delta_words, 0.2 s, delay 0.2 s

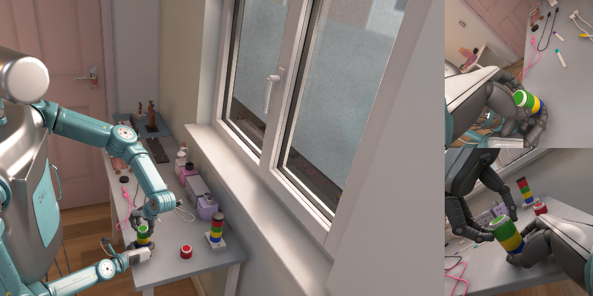R -199 967 943, -6 38 93, 100 0 6, 24, tips 15 20 124, 15 73 125, 6 45 63. L -200 904 948, 0 100 0, 82 0 -57, 40, tips 15 -17 124, 24 -72 125, 6 -73 125. Base. Camera 980, 5 49 87, 99 -11 0

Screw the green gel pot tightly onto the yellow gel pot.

R right 0 close 15t501527492i503474492m500500500 L right 0 ccw 29 open 12t501506500i500493500m500493500 B500500500
